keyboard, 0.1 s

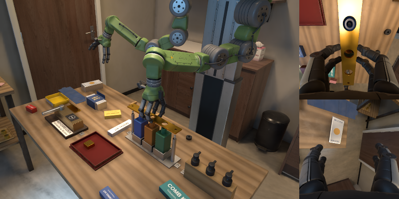R -340 436 1462, -45 88 14, -71 -44 55, 126, tips 18 -74 147, 18 74 147, -18 74 147, -18 -74 147. L 26 500 789, 0 100 0, 70 0 71, 36, tips 18 26 146, 18 -27 146, -18 -26 146, -18 26 146. Base. Camera 1496, 1 47 88, 100 -3 0

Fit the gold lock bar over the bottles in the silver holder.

L> f3 x15
